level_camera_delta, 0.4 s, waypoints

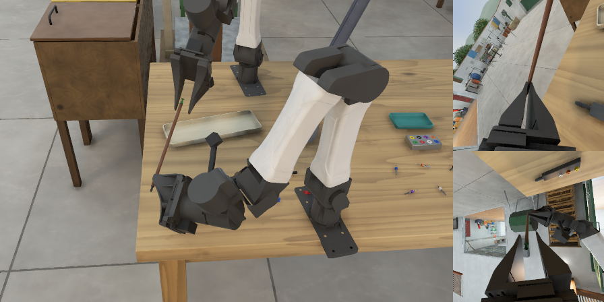R -72 521 760, -26 50 -82, 97 11 -24, 28. L -112 596 615, -85 30 44, 47 81 36, 6. Camera 708, 3 64 76, 100 -4 0

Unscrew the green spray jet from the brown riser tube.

R500494496474548420500 L500500500500500500494
